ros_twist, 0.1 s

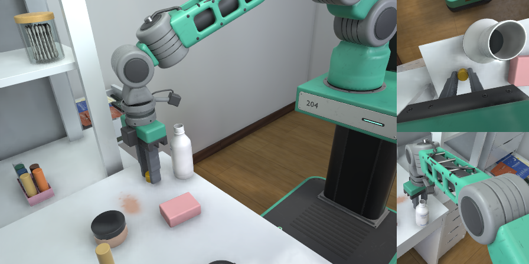R 650 -179 15, 0 0 -100, 0 100 0, 27. Camera 915 342 438, -55 -68 -49, -76 65 -6

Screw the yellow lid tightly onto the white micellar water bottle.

twist: {linear: {x: 0.002, y: -0.001, z: 0.035}, angular: {x: 0.00, y: 0.00, z: 0.00}}
gripper: {position: 0.000}
